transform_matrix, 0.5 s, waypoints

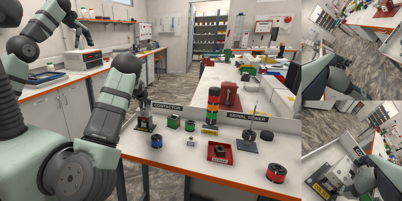R 625 -59 108, 1 1 -100, 100 8 1, 53, tips 13 7 104, 20 72 105, 5 72 105, -9 36 47. L 525 201 462, 0 0 -100, -100 0 0, 81, tips 13 10 103, 18 -89 104, 3 -89 105, -11 -90 102. Base. Camera -110 -464 521, 83 41 -39, 43 -90 -3
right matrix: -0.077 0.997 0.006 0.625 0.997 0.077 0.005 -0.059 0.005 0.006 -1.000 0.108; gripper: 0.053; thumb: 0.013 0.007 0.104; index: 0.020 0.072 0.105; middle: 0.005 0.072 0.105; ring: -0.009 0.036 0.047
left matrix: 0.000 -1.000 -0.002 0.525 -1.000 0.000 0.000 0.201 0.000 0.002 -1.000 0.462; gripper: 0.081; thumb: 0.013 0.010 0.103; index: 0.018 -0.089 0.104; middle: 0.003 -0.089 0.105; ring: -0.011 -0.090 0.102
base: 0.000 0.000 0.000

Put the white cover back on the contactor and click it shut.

right matrix: -0.086 0.996 0.005 0.627 0.996 0.086 0.005 -0.060 0.005 0.005 -1.000 0.093; gripper: 0.037; thumb: 0.015 0.045 0.094; index: 0.018 0.053 0.103; middle: 0.004 0.053 0.101
left matrix: 0.000 -1.000 -0.001 0.525 -1.000 0.000 0.000 0.201 0.000 0.001 -1.000 0.462
